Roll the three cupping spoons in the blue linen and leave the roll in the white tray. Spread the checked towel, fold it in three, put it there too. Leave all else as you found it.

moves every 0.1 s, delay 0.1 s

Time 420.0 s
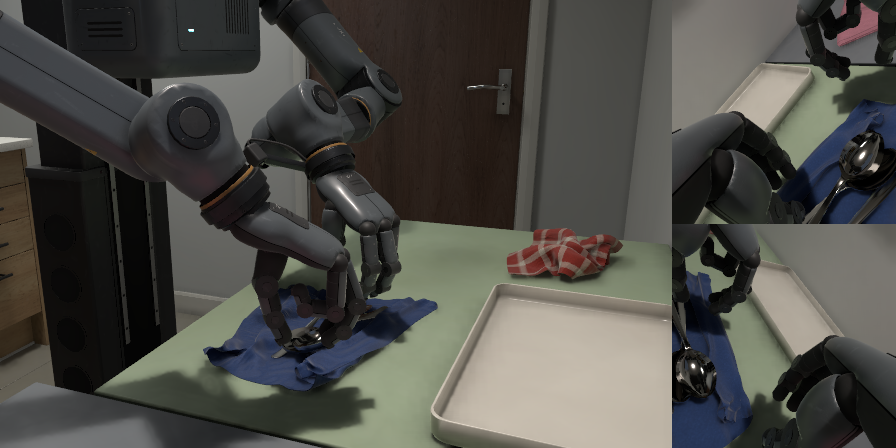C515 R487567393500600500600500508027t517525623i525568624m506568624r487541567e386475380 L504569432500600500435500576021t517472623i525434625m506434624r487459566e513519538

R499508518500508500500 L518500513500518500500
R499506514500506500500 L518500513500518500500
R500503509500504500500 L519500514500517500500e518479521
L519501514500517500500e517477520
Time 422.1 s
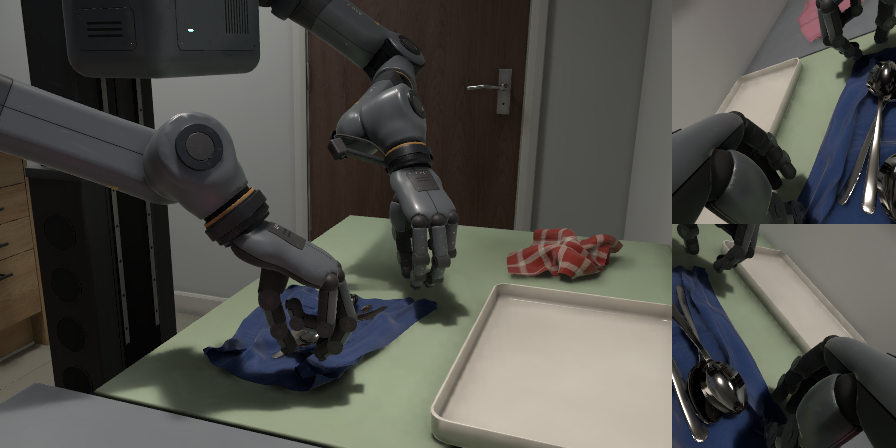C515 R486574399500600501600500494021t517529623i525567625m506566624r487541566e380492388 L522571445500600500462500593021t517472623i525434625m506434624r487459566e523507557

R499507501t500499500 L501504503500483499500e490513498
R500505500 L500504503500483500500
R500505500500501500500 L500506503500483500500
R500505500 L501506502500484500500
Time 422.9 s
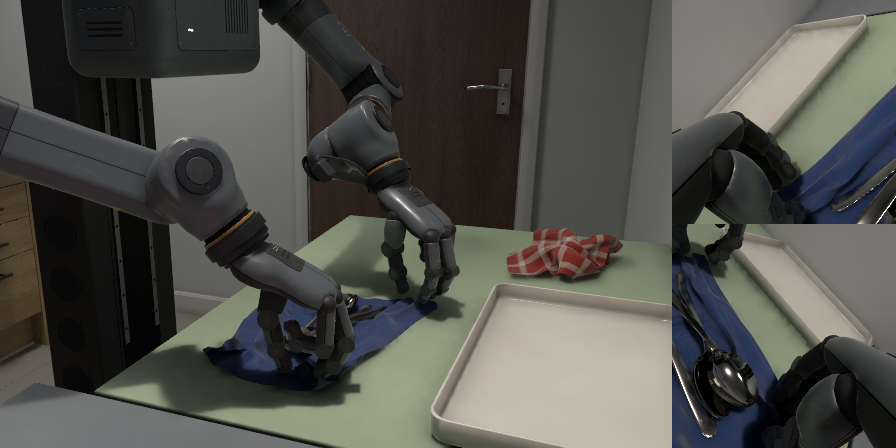C515 R486580400500600501600501491024t517527624i525567625m506567625r487541567e380498390 L522578447500600500423500564021t517472623i525434625m506434624r487459566e512521553

R500503501 L500508500
hold
R500500500
hold
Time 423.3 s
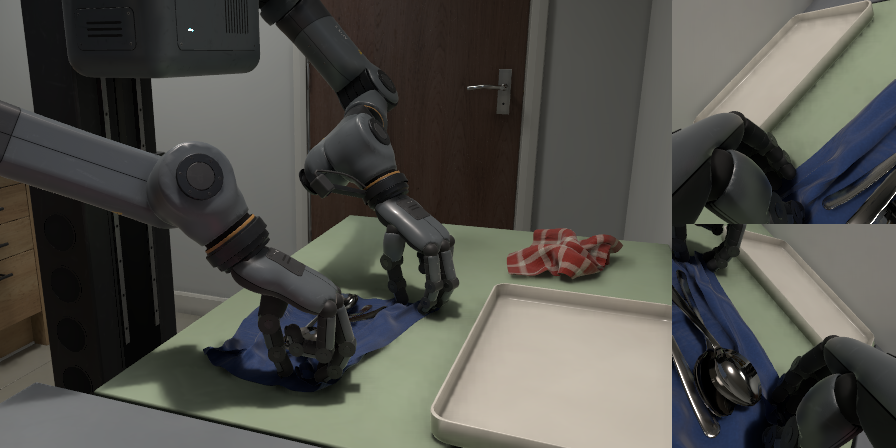C515 R486581400500600501600500491024t517527624i525567625m506567625r487541567e380498391 L522581447501600500422500563021t517472623i525434625m506434624r487459566e511521552

hold
L500502501
hold
hold
L500503500
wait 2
Lt500498500i500502500m500502500
Lt500496500i500504500m500505500
Li500504500
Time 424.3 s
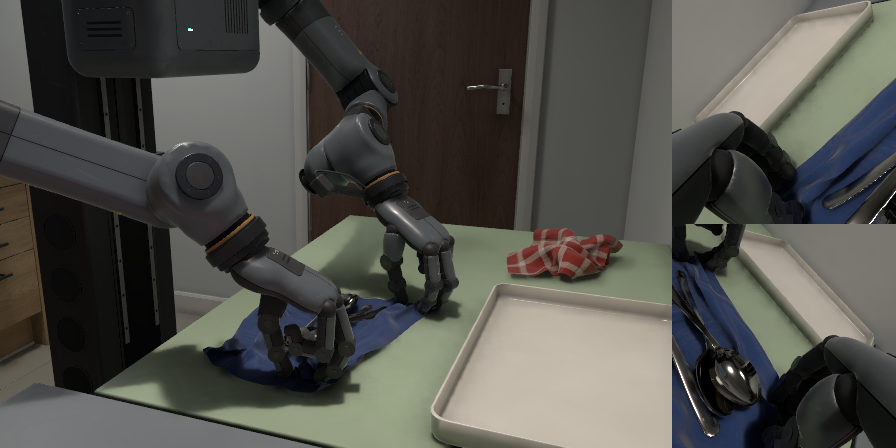C515 R486580400500600501600500491024t517527624i525567625m506567625r487541567e380498391 L522581447501600500422500563019t517472624i525436625m506436624r487459566e511521552

Lt500495500i500505500m500505500
Lt500495500i500505500m500505500
Lt500494500i500505500m500505500
L501502501t501494500i500505500m500505500
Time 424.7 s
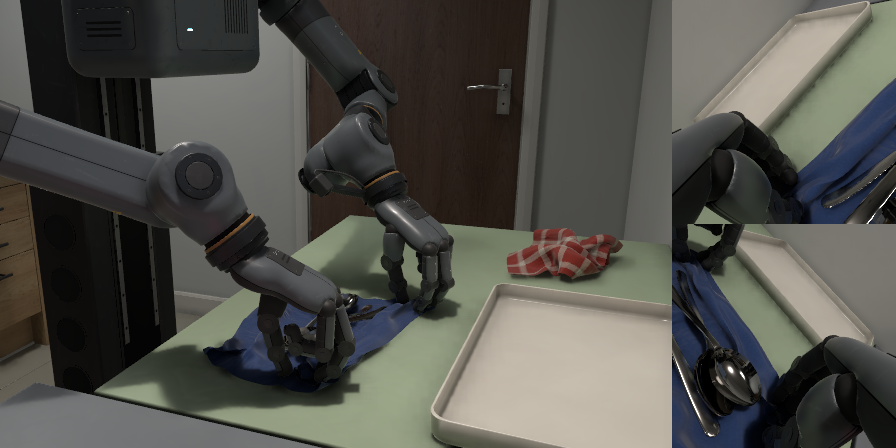C515 R486580400500600501600500491024t517527624i525567625m506567625r487541567e380498391 L522581447500600500422500563011t516469624i525442625m506442625r487459566e511521552

Lt501493499i500505500m500505500
L501503500t501493499i500505500m500505500
Lt500493500i499506500m500505500
Lt500495500i499505500m500505500
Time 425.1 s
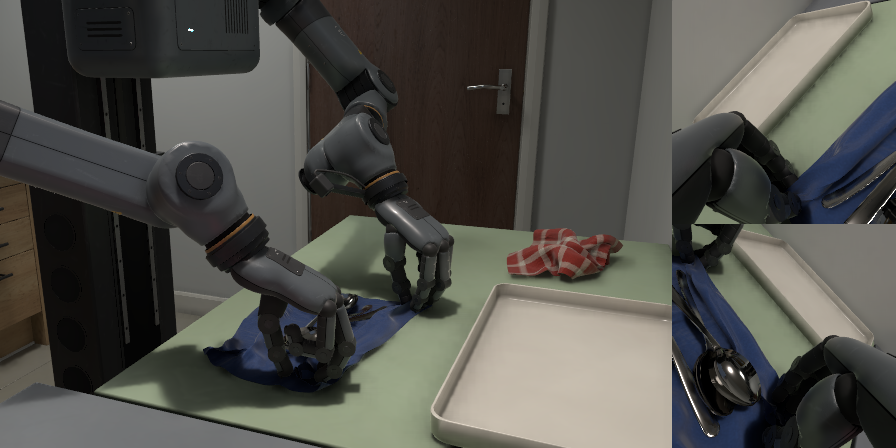C515 R486580400500600501600500491024t517527624i525567625m506567625r487541567e380498391 L522581447501600500422500563000t517463624i524447625m506448625r487459566e511521552

Lt500494500i500505499m500505500
Lt501491497i500506498m500504498
Lt503476491i499513495m500511494r500500498
R500500500 Lt505462481i498520491m500517489r500500497
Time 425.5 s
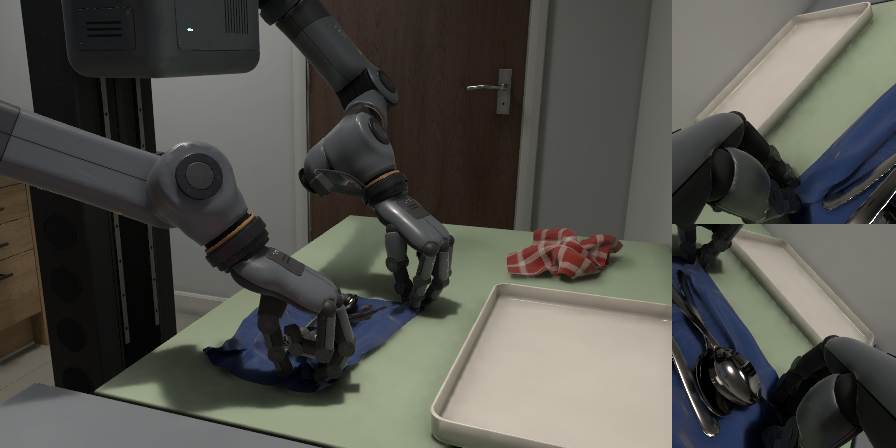C515 R486580400500600501600500491024t517527624i525567625m506567625r487541567e380498391 L522581447501600500422500563000t516462625i524449625m506450625r487459566e511521552

Lt506459478i498523489m500519488
L501502501m500519488r500500497
Lr500500497
hold
Lr500500497
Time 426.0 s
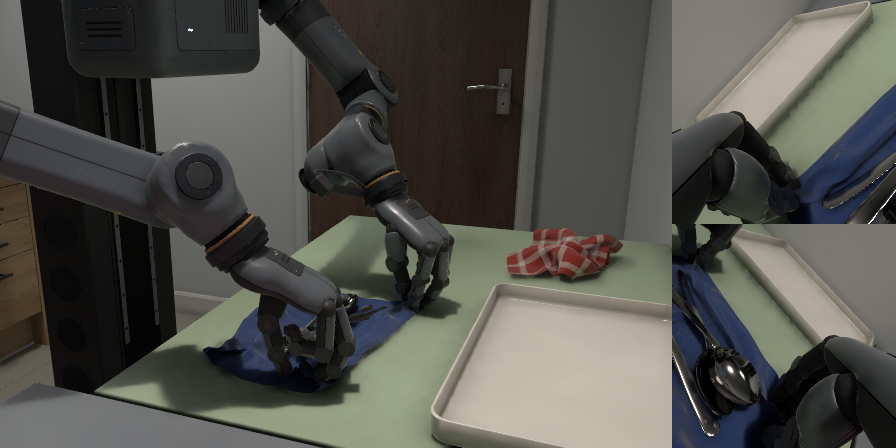C515 R486580400500600501600500491024t517527624i525567625m506567625r487541567e380498391 L522581447501600500422500563000t516462624i524450625m506450625r487459562e511521552

hold
Rt500504500i500496500m500497500 Lr500499497
Rt500506500i499493500m500495500
Rm500494500 Lr500499498
Rt500505500i499493500m500494500 Lr500499498
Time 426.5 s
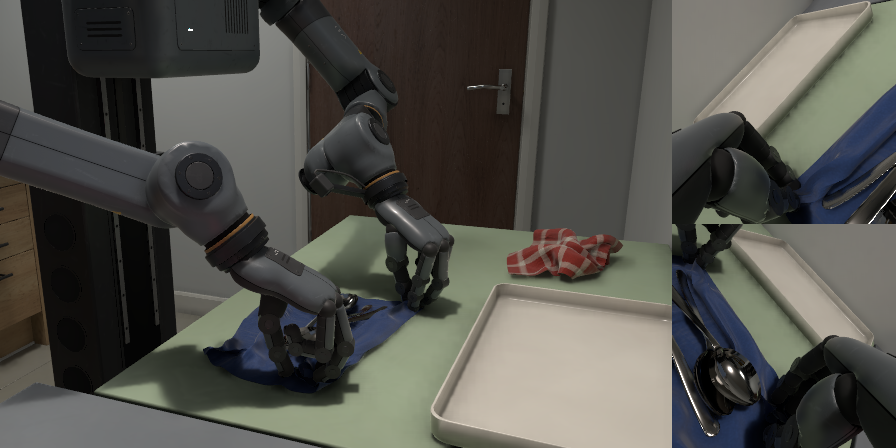C515 R486580400500600501600500491019t517529624i525564625m506564625r487541567e380498391 L522581447501600500422500563000t516462624i524450625m506450625r487459558e511521552

Rt500505500i499493500m500494500
Rt500505500i499493500m500494500 Lr500499499
Rt500505500i499492500m500494500
Rt500505500i499492499m500494500
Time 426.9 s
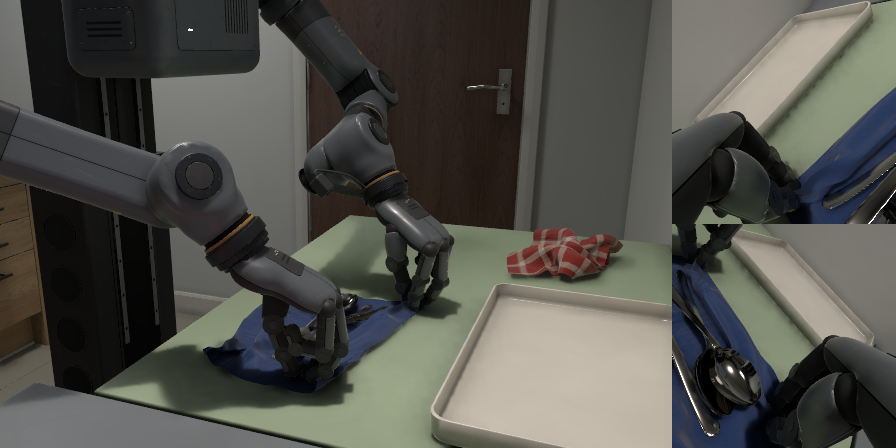C515 R486580400500600501600500491005t517535624i524556626m506557625r487541567e380498391 L522581447501600500422500563000t516462624i524450625m506450625r486458556e511521552

Rt500506499i499493498m500494499
Rt500507499m500494499
Rt501506499i500497499m500497499
Rt503518494i499491497m500493497r500500499
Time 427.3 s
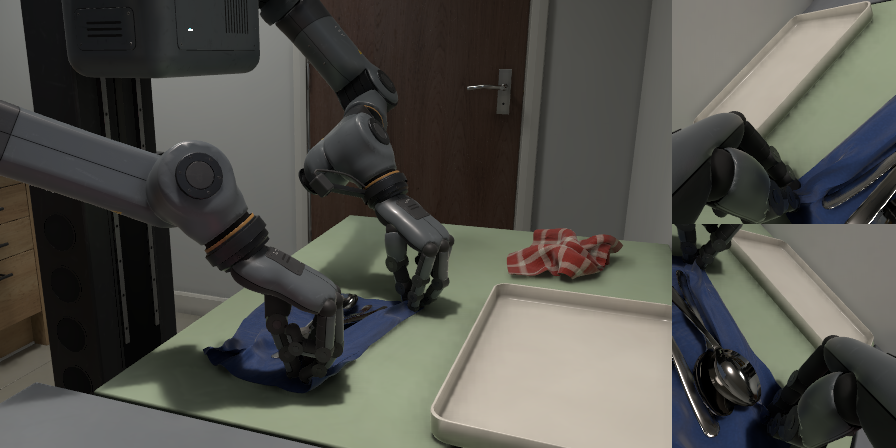C515 R486580400500600501600500491000t516536625i524550625m506550625r487541567e380498391 L522581447501600500422500563000t516462624i524450625m506450625r486457556e511521552

Rt505533486i499483493m500487492r500500497
Rt507542477i498478489m500482488
Rt507541478r500500497
Rr500500497
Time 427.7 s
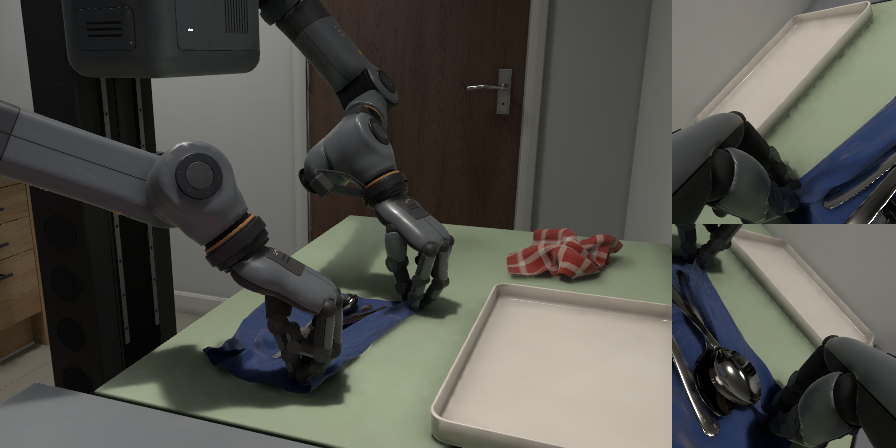C515 R486580400500600501600500491000t515540624i524550625m506548624r487541564e380498391 L522581447501600500422500563000t516462624i524450625m506450625r486457556e511521552

Rr500500497
Rr500500497
Rr500500497
hold
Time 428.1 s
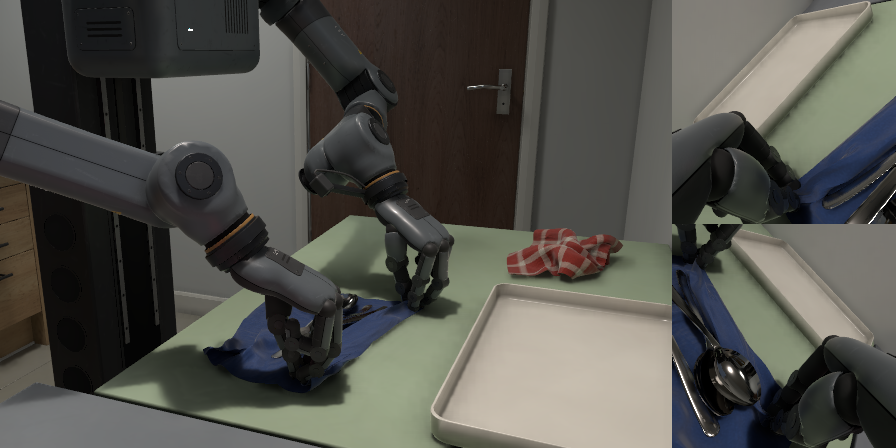C515 R486580400500600501600500491000t515540624i524550625m506548624r487541561e380498391 L522581447501600500422500563000t516462624i524450625m506450625r486457556e511521552

Rr500501497
R500499500499500499500 L500501501500499500500
R499495501499500498500 L498494503499499498500
R498490502499501497500r500501499 L495487504498499496500
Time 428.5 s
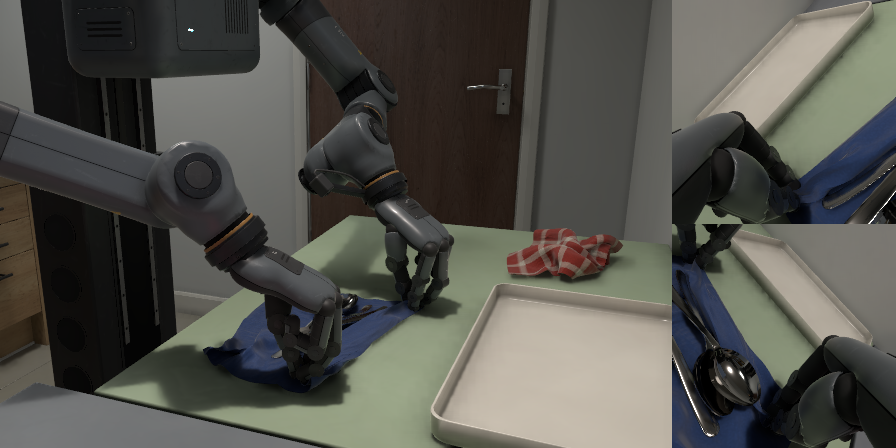C515 R486580400501600500600499491000t515541624i524550625m506548624r487542557e379498392 L521580448502600500422502562000t516462624i524450625m506450625r486457556e511521553

R497487503498501496500 L494483504497499495500
R497487503498501496500r500501499 L494484504497499496500
R498493501499501497500 L496490503499499498500
L499497500500499499500
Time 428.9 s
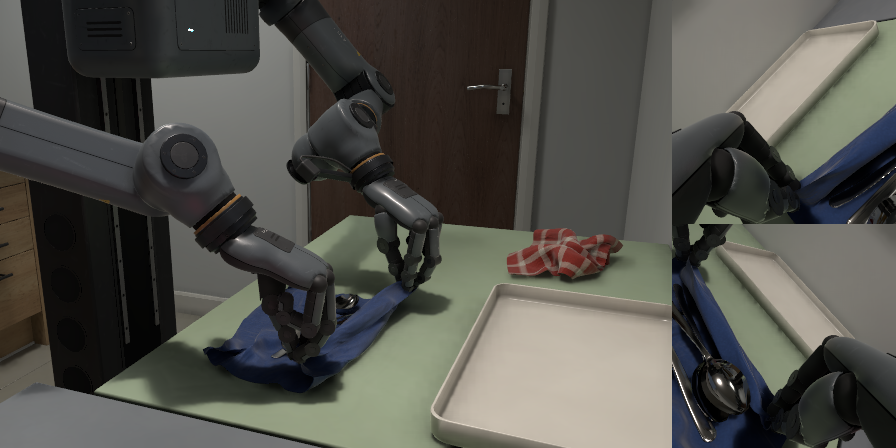C515 R485575401506600498599494490000t515541623i524550625m506548624r486543556e375498394 L519574449507600496421508561000t516462624i524450625m506450625r486457556e510522556

Lt507459478
R500500500
hold
hold
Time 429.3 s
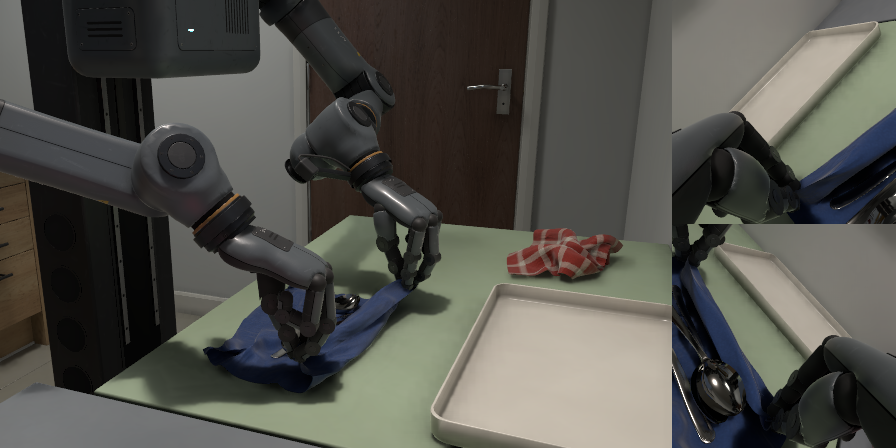C515 R485575401507600498599493489000t515541623i524550625m506549624r486543556e374498395 L519574449508600496421508561000t516462624i524450625m506450625r486457556e510522555

hold
hold
hold
L499499501
R496498502499500498500 L490496505499500497500
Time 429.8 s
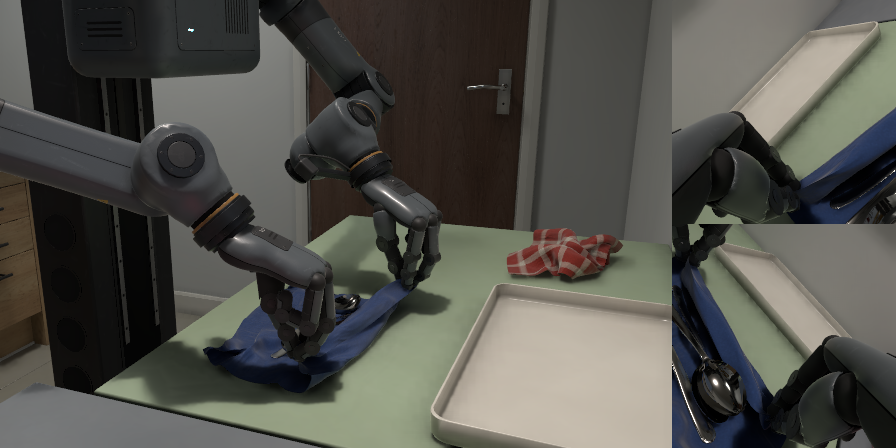C515 R485575401506600498599493489000t515541623i524550625m506549624r486543556e374498395 L519574449508600496421508561000t516461624i524450625m506450625r486457556e510522555

R491496503498501496500 L480494509497499494500e494504508
R484496506497502492500 L469496514496499491500e489507510
R480498508497502490500 L463499517496499489500e484510511
R478504508497502490500 L464506516496499489500e483510509
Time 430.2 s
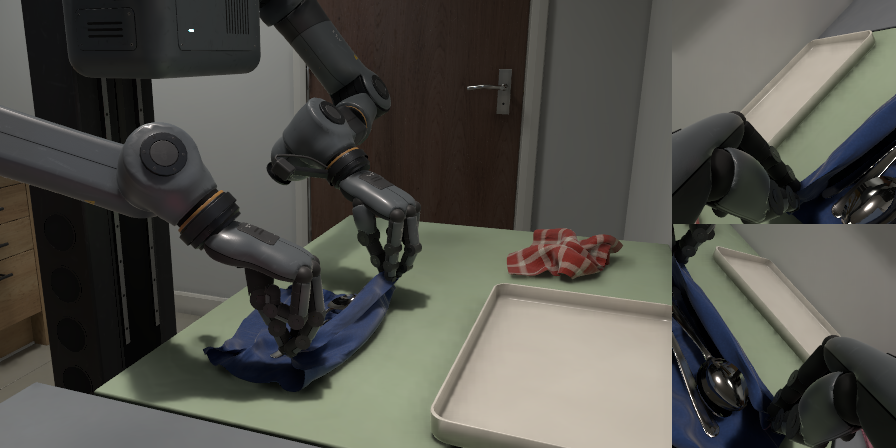C515 R481574402515599494598485488000t515541623i524550625m506549624r486543556e364500407 L510572454518598492422519559000t516461624i524450625m506450625r486457556e505525560

R480510507497502491500 L469512513496499491500e484509506
R486513505497502494500 L477515509497500494500
R491512503498501496500 L485514506498500496500
R494509501 L493509503
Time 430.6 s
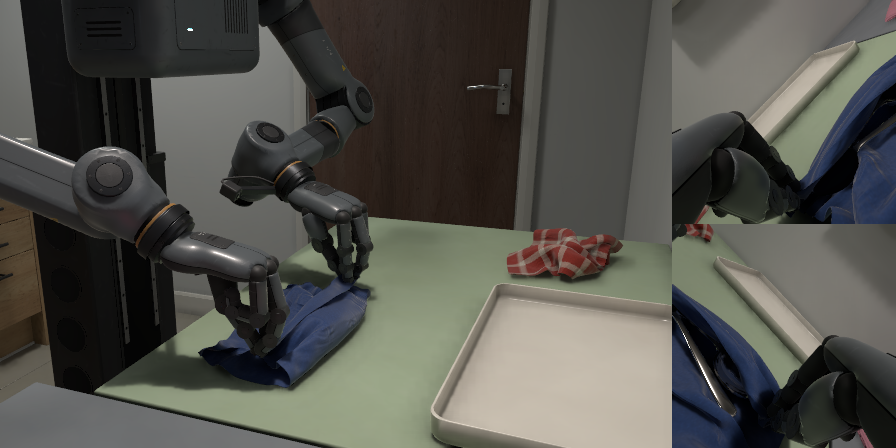C515 R474576405525596490595473486000t515542623i524549625m506549624r486543556e358503423 L499576458529595487424531557000t516461624i524450625m506450625r486457556e500527562

L498503501500500499500
hold
hold
hold
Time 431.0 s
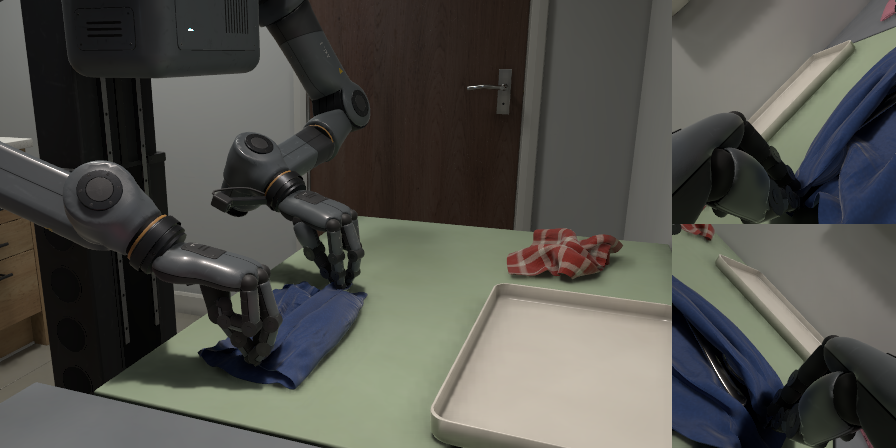C515 R473578405527596489595472486000t515543623i524550625m506549624r486543556e357504426 L497578459532594486425534557000t516461624i524450625m506450625r486457556e499528562

hold
hold
R500501499
hold
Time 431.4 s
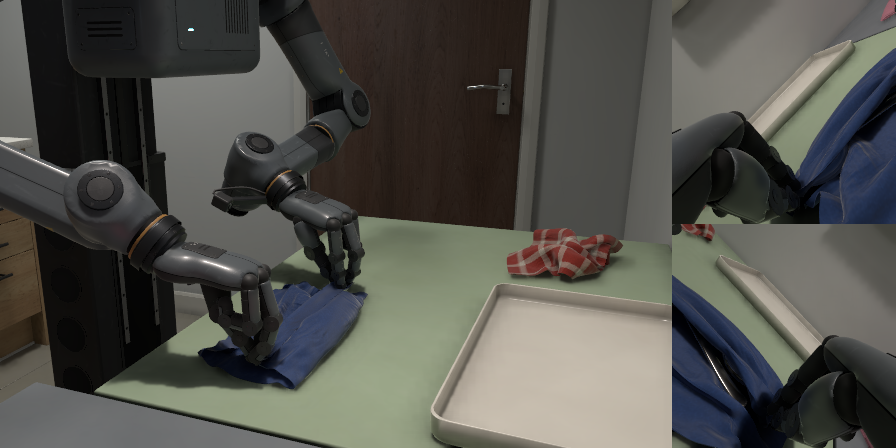C515 R473578405527596489595472486000t516543623i524551625m506549624r486543556e357504426 L497578459531594486425533557000t516461624i524450625m506450625r486457556e499528562

hold
hold
hold
hold
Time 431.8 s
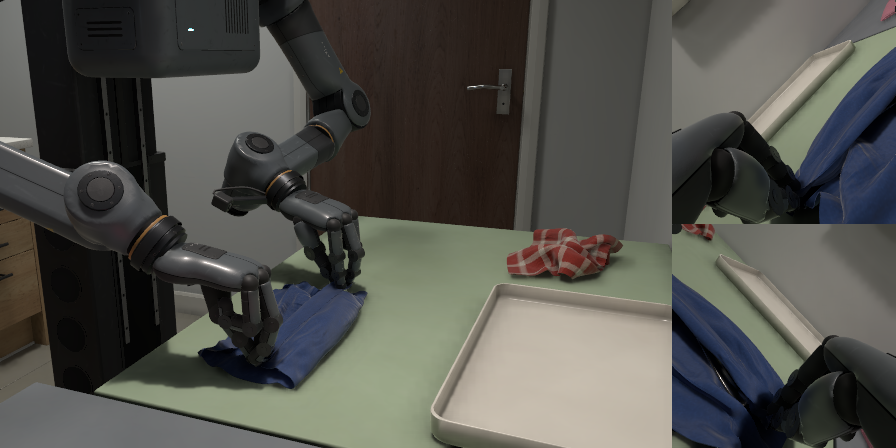C515 R473578405527596489595472486000t516543623i524551625m506549624r486543556e357504426 L497578459531594486425533557000t516461624i524450625m506450625r486457556e499528562

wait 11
Rt506532482i498480490m500485490r500500501 Lt506463480i498519491m500517489r500500501
Rt503515493i500495498m500497496r500499504 Lt503480491i500506497m500504495r500501504
Rt501492499i501509500m500514501r500498508 Lt501503498i501489501m500489499r500500506
Rt501482501i501515501m500520502r500500507 Lt501513500i502483501m500483500r500502508
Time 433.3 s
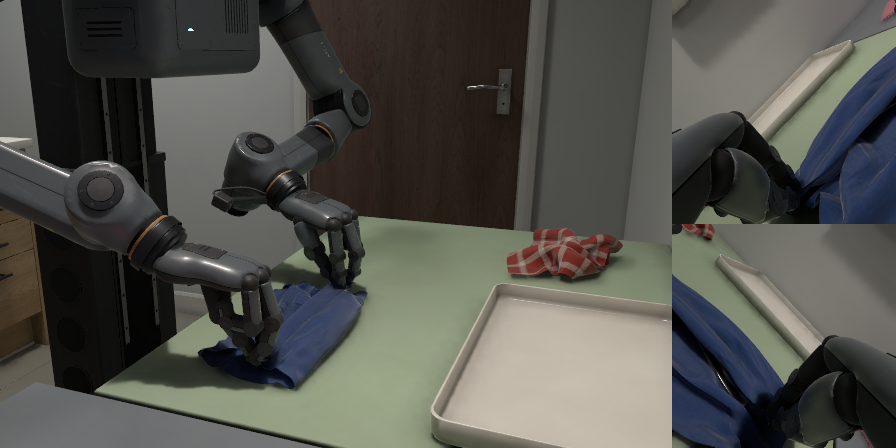C515 R473578405527596489595472486000t516543622i524552625m506552624r487542560e357504426 L497578459531594486425533557000t516461623i524448625m506447624r487458560e499528562

Rt501479501i502518499m500519500r500500506 Lt501516500i502482500m500482501r500502507
Rm500510500r500499504 Li501488499m500489501r500501504
Rt500495500i501505499m500502499 Lt500505500i500496499m500496500r500500502
Lr500500501
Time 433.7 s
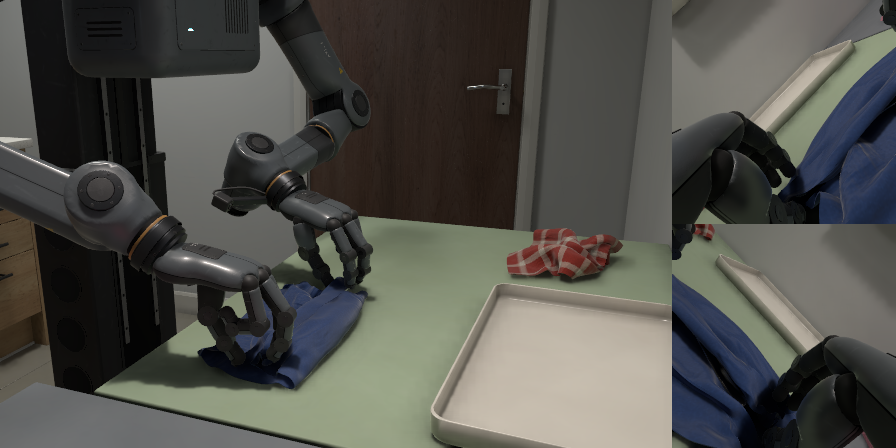C515 R473578405527596489595472486029t517524623i526569624m506570624r487541566e357504426 L497578459531594486425533557028t517475623i526431625m506431625r487459566e499528562

R499500501 L498500500t500499500m500501500
R496500502500500501500i500499500m500499500 L495500502501500501500
R493499502501500502500 L493500504501500503500
R491498503501500503500 L491498505502501504500
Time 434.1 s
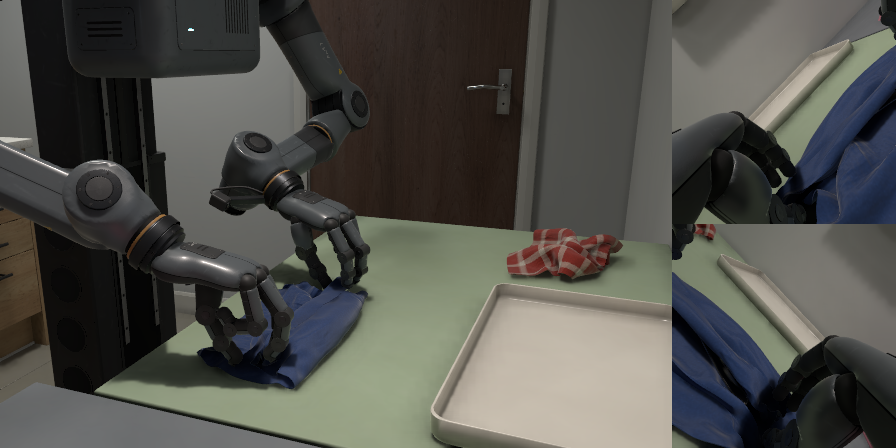C515 R471578406525596490595474486027t517525623i525568624m506568624r487540567e356503426 L495578460529595487424531557026t517475623i525432625m506432625r487460567e498529563

R491495503502499504500 L491495504503503506500
R492490503502496507500t500502500m500499500 L492489503505505509500
R498486502503493510500t501507499i500497500m500497499r500500498 L496486500506509510500e514491504
R506486499503489510500t501511498i500495499m500495498r500500497 L502486496506513510500e521486503
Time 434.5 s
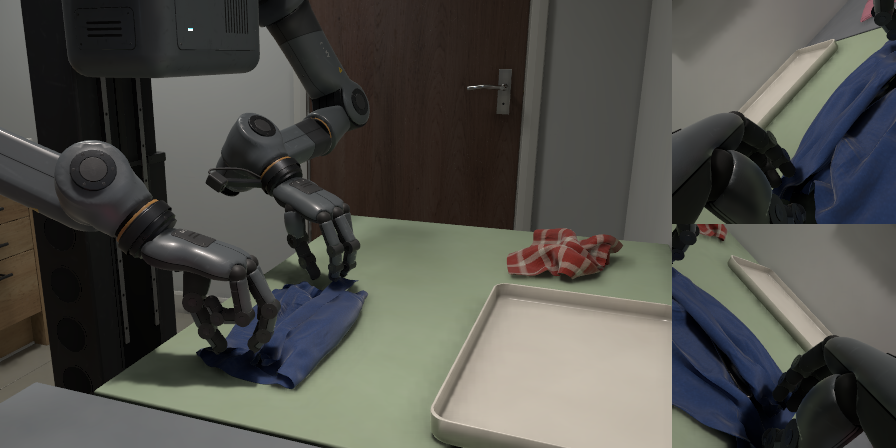C515 R468575407518598493598481489026t517526623i525568624m506568624r487540567e355497420 L491575462519598491425520563026t517475623i525432625m506432625r487460567e499528564

R513486497502486510500t500499500i500501500m500501500r500500501 L508487493506515509500e523483502
R516487496502486509500t499495501r500500502 L510487493505515509500e523481501
R514488497502488508500i500503501r500500502 L508489494504514508500
R509490498501491506500 L505491496503511506500
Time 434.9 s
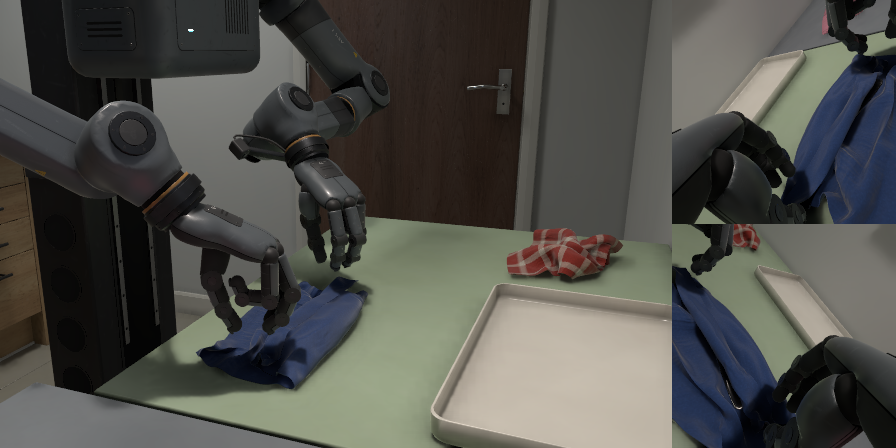C515 R473570406505600499600496508024t517527623i525568624m506567624r487540567e369480392 L494569459504600497440505579026t517475623i525432625m506432625r487460567e508521565

R505494499501494504500 L503494498502506504500
R502497499 L501497499
L500499499500501500500
hold
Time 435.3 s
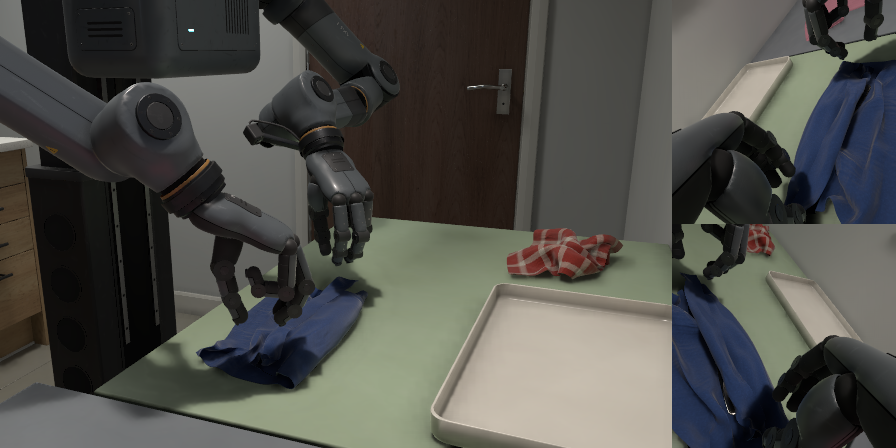C515 R475567405499600501599500516026t517526623i525568625m506568624r487540567e379469383 L495567458499600500446500584026t517475623i525432625m506432625r487460567e513517565

hold
B496500500
B485500500
B469500500
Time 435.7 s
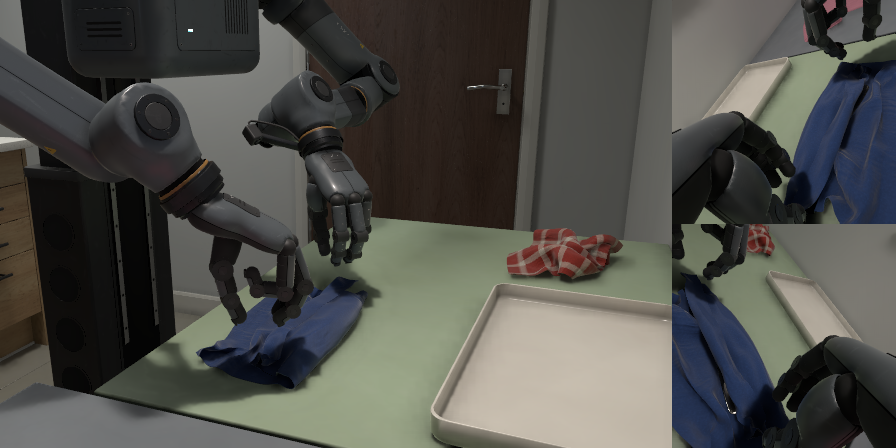C515 R474567406499600501599501516026t517526623i525568625m506568624r487540567e379469383 L494567458499600500447500585026t517475623i525432625m506432625r487460567e512517565

L496498502 B457500500
B453500500
B458500500
B471500501
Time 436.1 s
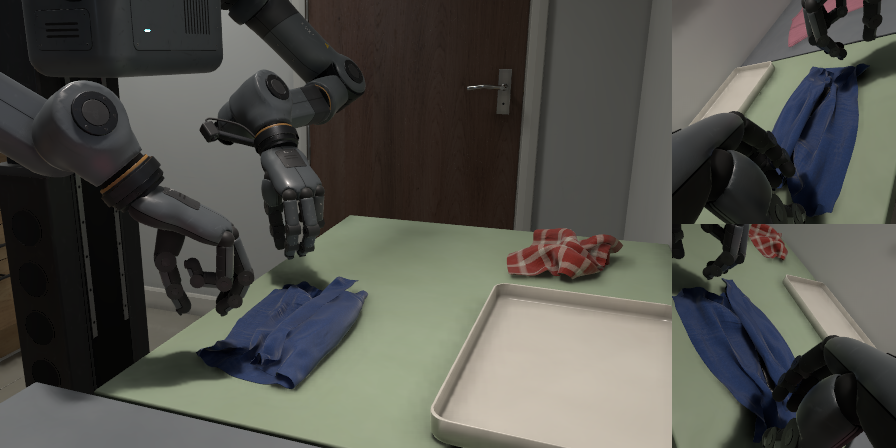C515 R453567414500600500599500516026t517526623i525568625m506568624r487540567e359469391 L474567467500600499447501585026t517475623i525432625m506432625r487460567e493517573

B487500501
hold
hold
hold
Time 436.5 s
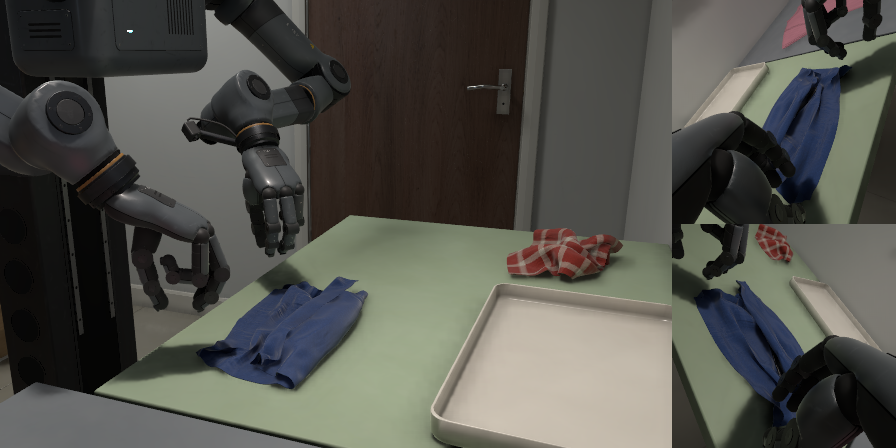C515 R452567415500600501599500516026t517526623i525568625m506568624r487540567e356469393 L472567468500600500446500584026t517475623i525432625m506432625r487460567e490517574

hold
hold
hold
hold
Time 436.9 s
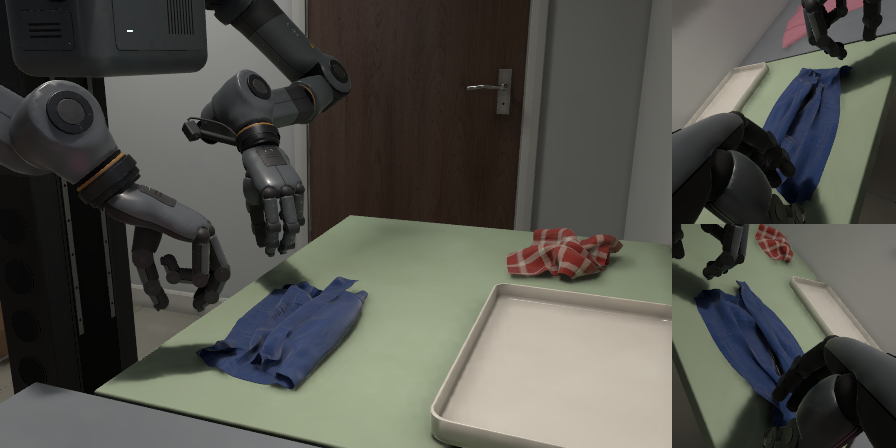C515 R451567415500600500599500516026t517526623i525568625m506568624r487540567e356469392 L472567468500600500446500584026t517475623i525432625m506432625r487460567e490517574

hold
Re495508504
Re487516509
Re484522513
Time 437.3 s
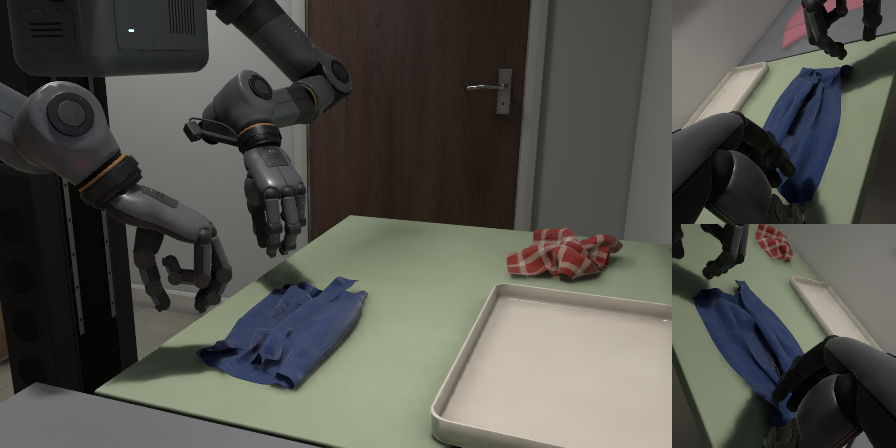C515 R452567415500600501599500516026t517526623i525568625m506568624r487540567e355471393 L472567468500600500446500584026t517475623i525432625m506432625r487460567e490516574

Re483524515
Re485526517
Re484528520
Re485532524
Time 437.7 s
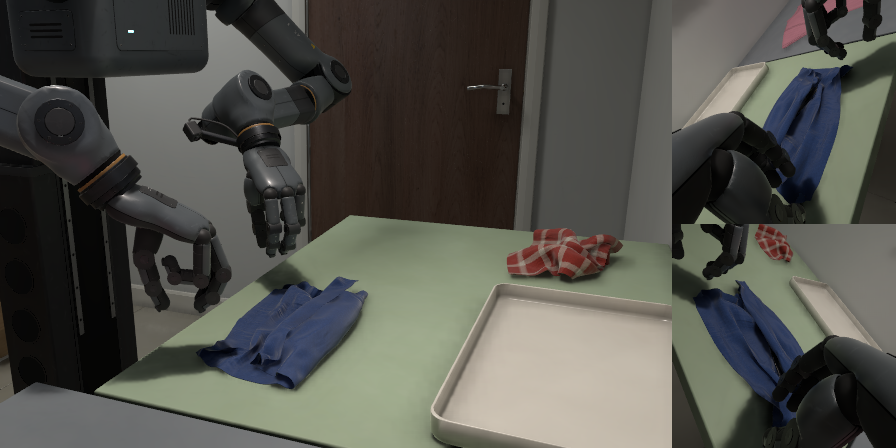C515 R452567415500600501599500516026t517526623i525568625m506568624r487540567e346484402 L472567468500600500446500584026t517475623i525432625m506432625r487460567e490517574

Re486535528
Re489535530
Re494525522
hold
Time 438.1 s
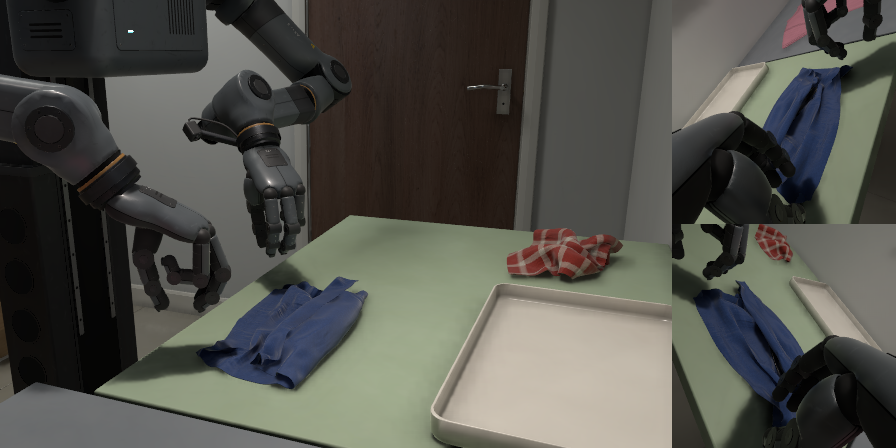C515 R452567415500600501599500516026t517526623i525568625m506568624r487540567e342497413 L472567468500600500446500584026t517475623i525432625m506432625r487460567e490517574

R500500499
hold
hold
R502501500500497500500 L500501499500503500500
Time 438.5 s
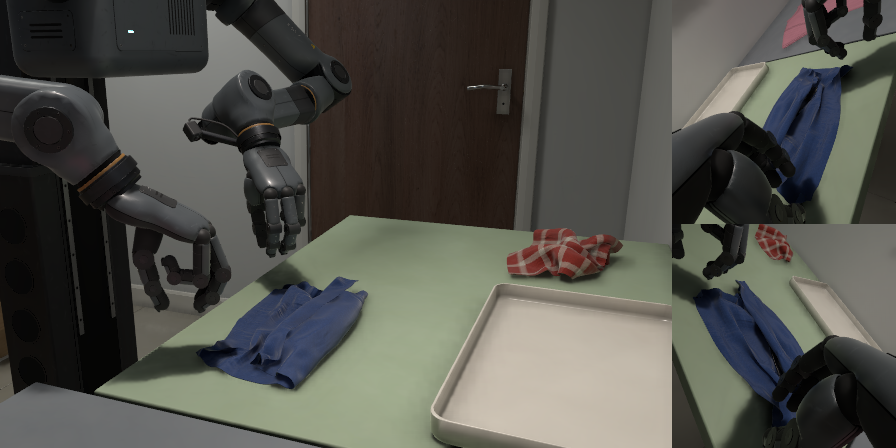C515 R452567415500600501599500516026t517526623i525568625m506568624r487540567e342498414 L472567468500600500446500584026t517475623i525432625m506432625r487460567e490517574

R505502499500493500500 L501503497500506500500t500496499i500502499m500502499r500500499
R508504498500489500500 L503505494500510500500t500501500i500499500m500501500r500501500
R511506498500485500500 L504507492500513500500t500497500i500501500m500502500r500500499
R511507497500484500500 L504507491500514500500t501494499i500503500m500503499r500500498
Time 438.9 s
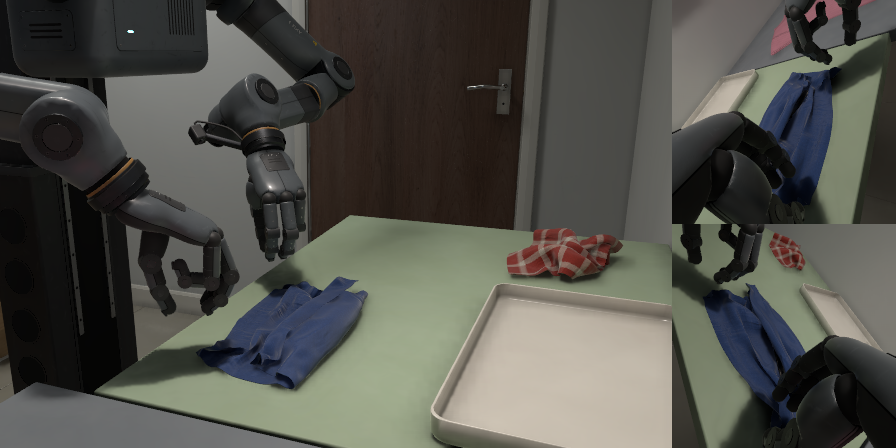C515 R455569414500600500595500532026t517526623i525568625m506568624r487540567e348494405 L473569465500600500459500591024t517474623i525432624m506433624r487460566e493514573

R512506497500484500500 L504507492500515500500t501490498i500505499m500505498r500500497
R511506498500483500500 L504507492500515500500t500502500i500499500m500498500r500500501
R511506497500483500500 L504508492500515500500m500497501
R510509497500485500500 L503509492500515500500i500497501e512487490
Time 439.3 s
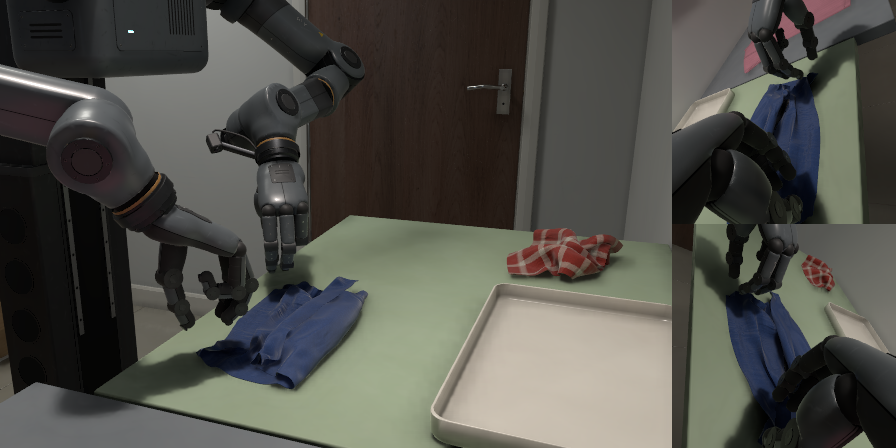C515 R459572413500600500585500552026t517526623i525568625m506568624r487540567e356491397 L475572462500600500478500598017t517469622i525434624m506435623r487460565e496511571

R509512497500487500500 L503511493500513500500e511488490
R505514499500491500500 L502513495500510500500
R502514500500496499500 L502514497499507500500
R500513500 L501512499
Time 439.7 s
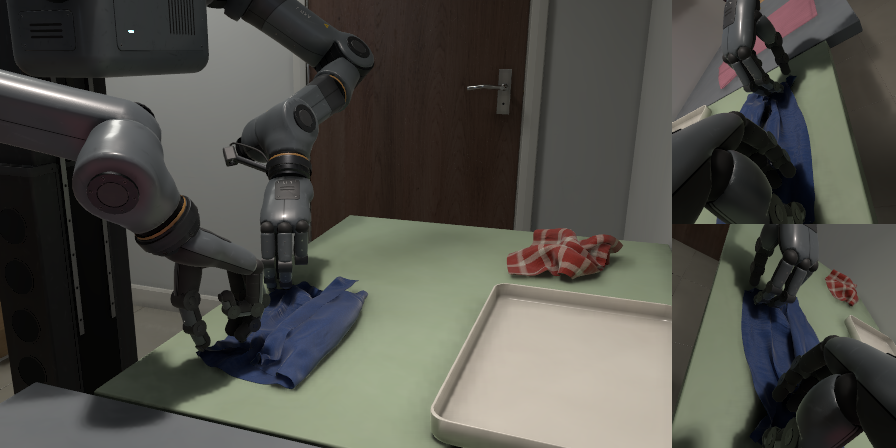C515 R462578412500600500575500566026t517526623i525568625m506568624r487540567e365494394 L476578459500600500497500600024t517473623i525432625m506433624r487460567e500506566

R500511500500500500500 L499509501500501500500
L499505500
hold
R500500500 L500500500
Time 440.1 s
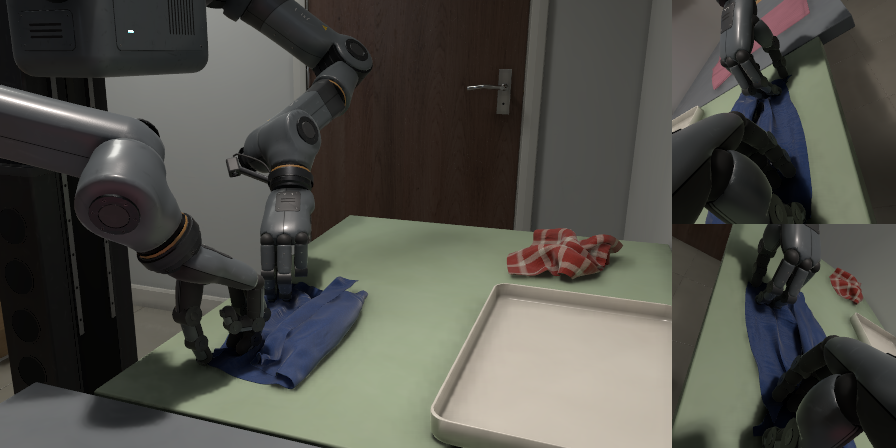C515 R462581412500600500575500566026t517526623i525568625m506568624r487540567e365496394 L476581459500600500498500600024t517474623i525433625m506433624r487460567e500507566

Lt500500501
hold
R500502500 L500501500t500501501
R500503500 L500503500
R500504500i500501500
hold
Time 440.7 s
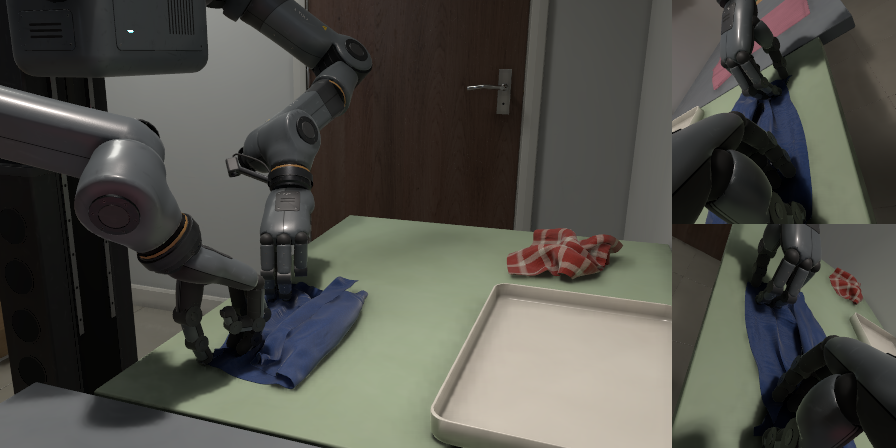C515 R463581412500600500575500566026t516525623i525567625m506568624r487540567e365497394 L476581459501600500498500600024t516473624i525433625m506433624r487460567e500507566

R499503499
L501504500
Ri500501500
Rt501500500 Lt501502500
Ri500501500
R500503500
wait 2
Rt500500501i500501501 L500503501501500501500
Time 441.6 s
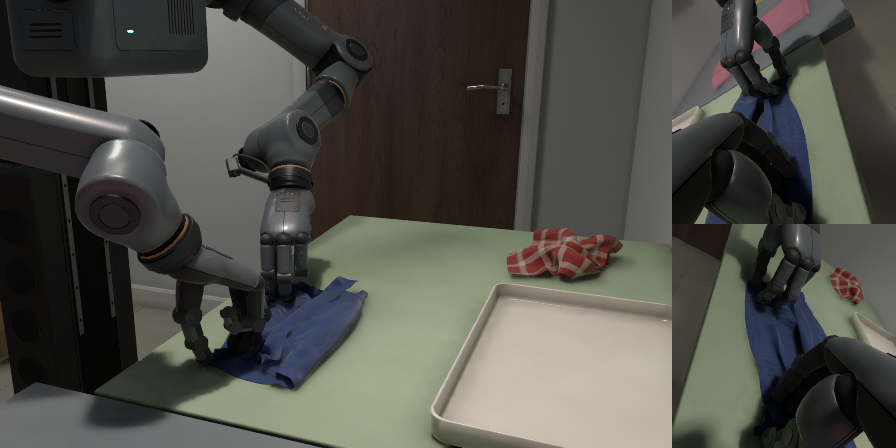C515 R463581412500600500575500566026t517526623i525568624m506568624r487540567e365497394 L476581459501600500498500600025t517474623i525433625m506433624r487460567e500507566

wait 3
Ri500502500
hold
hold
Rt500500499
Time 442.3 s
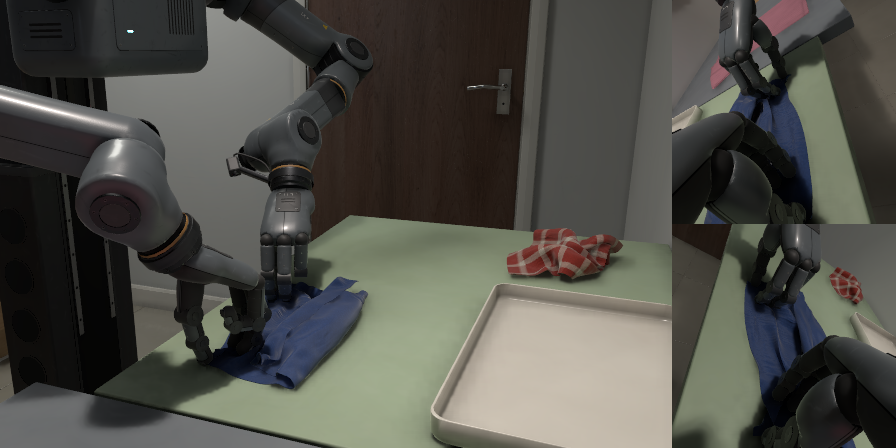C515 R463581412500600500575500566026t517526624i526569625m506568624r487540567e365497394 L476581459500600501498499600025t517474623i525433625m506433624r487460567e500507565

L500504500501500500500
hold
hold
Li500499500
Ri500500501
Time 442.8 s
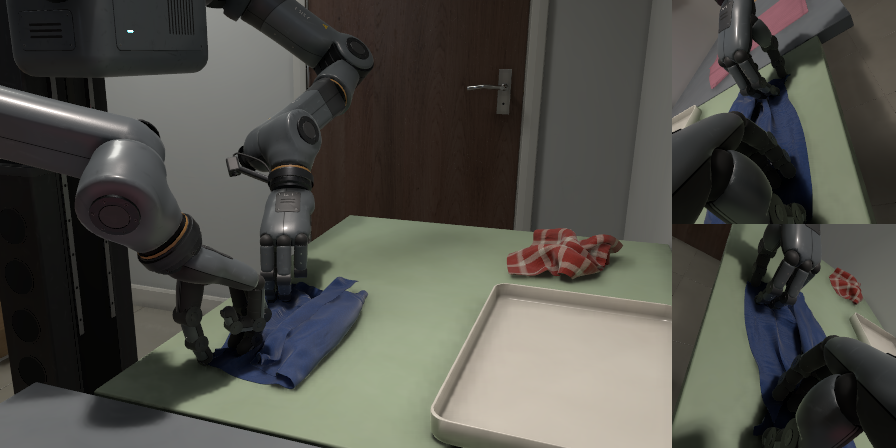C515 R463581412501600500575499566026t517525623i525568625m506568624r487540567e365497394 L476581459500600502498498600025t517474623i525433624m506433624r487460567e500507565

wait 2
Rt500504501i500495500m500496501 Lt500496500i500504500m500505500
Ri499493499 Lt500495500
Rt500504500m500495500 Li500504500
Rt500506500i499494500m500494500 Lt500495500i500504500m500505500
Rt500506499i500496500m500494499 L501503500t500495500i500504500m500505500
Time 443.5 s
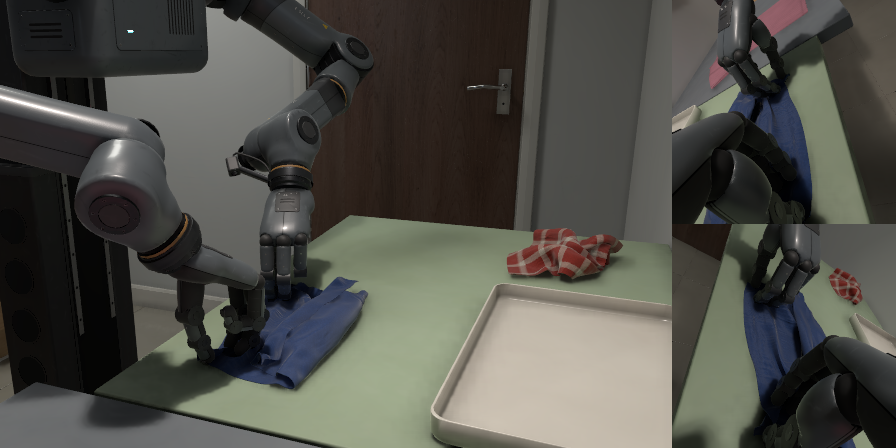C515 R462581412500600500575500566018t517529624i525561624m506564625r487540567e365497394 L475581459500600502498498600017t516471624i525437624m506437624r487460567e500507565

Ri500495500m500495500 Li500504500m500505500
Rt500506500i499494500m500494500 Lt501495500i500505500m500505500
L501504501t501495500i500505500m500505500
R499503499t500504500i499494500m500495500 Lt500495500i500505500m500505500
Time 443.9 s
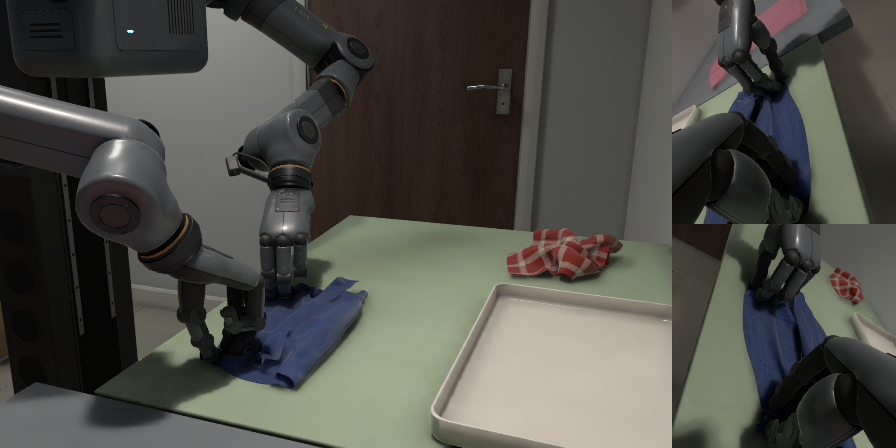C515 R463581412500600500575500566006t517534624i524556625m506557625r487540567e365497394 L476581459500600502498498600008t516467624i525441625m506443625r487460567e500507565

Rt500506499i499493499m500494499 L501504500t500495500i499506500m500505500
Rt500507500i499492499m500494500 Lt500495500i499506500m500505500
Ri500497499m500494500 Lt500495500i499507499m500505500
L501504502501499500500t500494500i499508499m500505500
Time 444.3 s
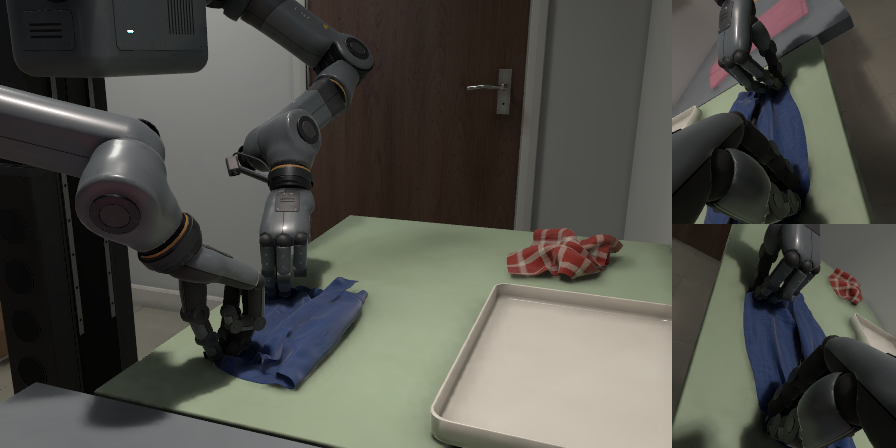C515 R463581412501600500575499566000t516537624i524553626m506551625r487540567e365497394 L475581459500600501498499600000t516462624i524445626m506449625r487460567e500507565

Rt502517494i499488496m500491496r500500499 Lt500494499
Rt504532486i498481492m500484491r500500497 Lt501493499i500504499m500502499
Rt507542477i498476489m500480487 Lt502482493i499511496m500509495r500500499
Rr500500497 Lt504468486i499518493m500515491r500500497
